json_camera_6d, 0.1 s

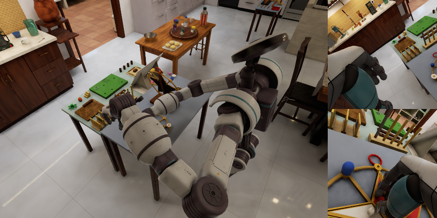R -183 128 1631, 1 70 72, -43 -65 63, 7, tips 21 43 152, 34 71 154, 9 70 153. L -242 73 988, -1 69 73, 79 46 -42, 50, tips 21 -23 153, 34 -93 155, 9 -93 155. Base. Camera 2085, -2 -70 -71
{"right": {"position": [-0.183, 0.128, 1.631], "rotation": [-0.903, 0.314, -0.294, -0.430, -0.646, 0.631], "gripper": 0.007, "thumb": [0.021, 0.043, 0.152], "index": [0.034, 0.071, 0.154], "middle": [0.009, 0.070, 0.153]}, "left": {"position": [-0.242, 0.073, 0.988], "rotation": [0.619, -0.566, 0.545, 0.785, 0.457, -0.417], "gripper": 0.050, "thumb": [0.021, -0.023, 0.153], "index": [0.034, -0.093, 0.155], "middle": [0.009, -0.093, 0.155]}, "base": [0.000, 0.000, 0.000]}

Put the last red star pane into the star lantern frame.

{"right": {"position": [-0.184, 0.129, 1.631], "rotation": [-0.903, 0.315, -0.294, -0.431, -0.645, 0.631], "gripper": 0.023, "thumb": [0.022, 0.036, 0.153], "index": [0.034, 0.079, 0.155], "middle": [0.009, 0.078, 0.154]}, "left": {"position": [-0.242, 0.073, 0.988], "rotation": [0.619, -0.566, 0.545, 0.785, 0.457, -0.417], "gripper": 0.051, "thumb": [0.021, -0.022, 0.153], "index": [0.034, -0.093, 0.155], "middle": [0.009, -0.093, 0.155]}, "base": [0.000, 0.000, 0.000]}
